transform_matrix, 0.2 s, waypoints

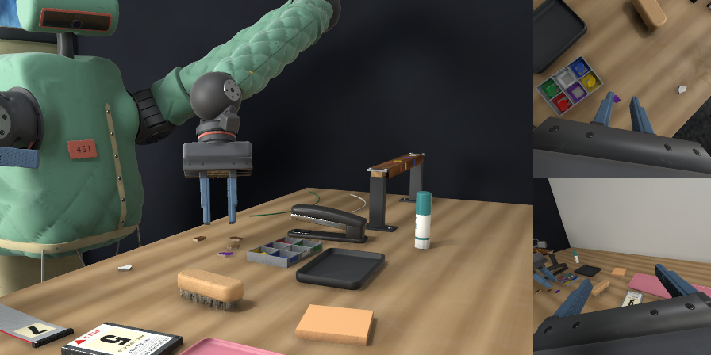R 645 -537 201, 84 53 -9, 54 -83 17, 110. L 643 -173 68, 25 -31 -92, -78 -63 0, 29. Camera 1185 -866 258, -54 83 -14, 84 54 -1
right matrix: -0.016 0.536 0.844 0.645 0.195 -0.827 0.528 -0.537 0.981 0.173 -0.091 0.201; gripper: 0.110
left matrix: 0.578 -0.776 0.253 0.643 -0.714 -0.631 -0.305 -0.173 0.397 -0.004 -0.918 0.068; gripper: 0.029

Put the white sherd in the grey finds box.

right matrix: -0.017 0.536 0.844 0.645 0.196 -0.826 0.528 -0.536 0.980 0.175 -0.091 0.200
left matrix: 0.574 -0.780 0.252 0.616 -0.715 -0.626 -0.310 -0.213 0.400 -0.002 -0.917 0.067; gripper: 0.033
